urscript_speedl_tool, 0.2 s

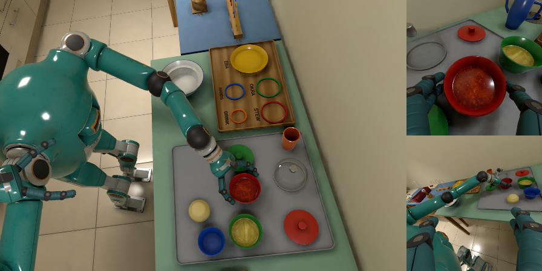R -440 637 252, 71 50 50, 39 30 -87, 126, tips 0 -75 146, 12 74 147, -12 74 147. L 42 912 272, 57 67 -48, -64 -1 -77, 105, tips 0 61 146, 12 -61 147, -12 -60 146. Base. Camera 1761, -9 88 46, 100 10 0

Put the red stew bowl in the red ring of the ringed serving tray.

speedl(in_tool([0.000, 0.000, 0.000, 0.00, 0.00, 0.00]), a=5) # right
rq_move(0) # right
set_thumb([0.000, 0.000, 0.000]) # right
set_index([0.000, 0.000, 0.000]) # right
set_middle([0.000, 0.000, 0.000]) # right
speedl(in_tool([-0.002, -0.005, 0.020, 0.00, 0.00, 0.00]), a=5) # left
rq_move(81) # left
set_thumb([0.000, 0.000, 0.000]) # left
set_index([0.000, 0.027, 0.000]) # left
set_middle([0.000, 0.023, 0.000]) # left
set_base([0.000, 0.000, 0.00])
